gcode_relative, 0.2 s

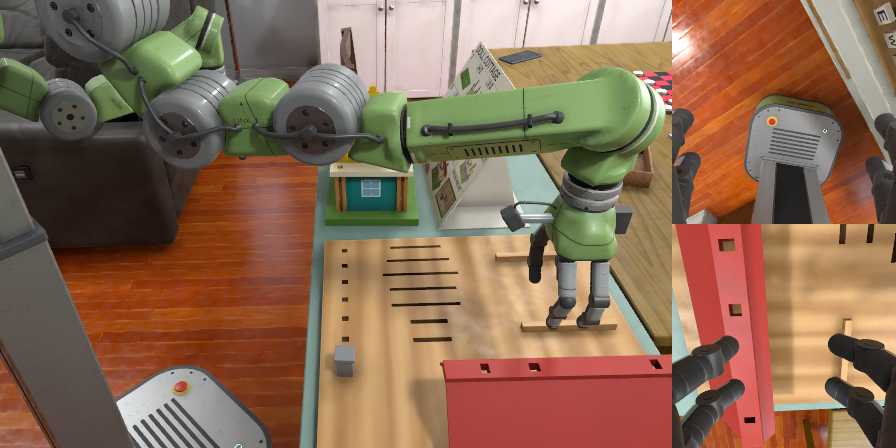R 355 -692 192, 1 3 -100, 72 70 3, 64, tips 19 -40 146, 18 40 146, -18 40 146, -18 -40 146. L 400 123 127, 0 0 -100, 17 -99 0, 126, tips 18 74 147, 18 -74 147, -18 -74 147, -18 74 147. Base. Camera -201 -877 679, 56 60 -57, 71 -70 -4

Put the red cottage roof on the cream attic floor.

T1 G91 G1 X-18.3 Y-28.2 Z-31.4 A0.0 B0.0 C0.0 S64.5
